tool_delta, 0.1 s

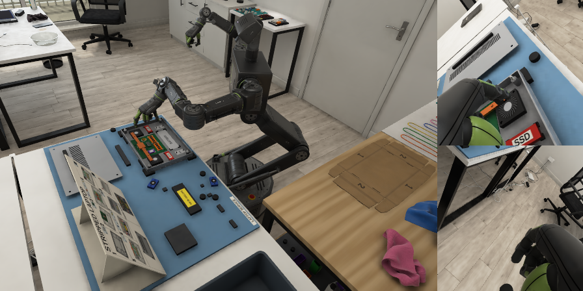R -109 748 1892, 0 100 0, -72 0 -70, 17, tips 17 24 107, 17 70 108, 7 43 74, -10 40 66, -21 39 59. L -299 890 1233, -6 100 -5, 82 7 56, 96, tips 16 12 123, 23 -105 125, 6 -106 126, -10 -40 66, -21 -39 59. Base. Camera 954, 5 64 77, 100 -7 0

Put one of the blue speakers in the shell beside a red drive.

R500500500500500500501t500500501i501499500m500500499r500500499l501500499 L498500494500500500499t499495501i500505500m500506500l500500500 B500500500
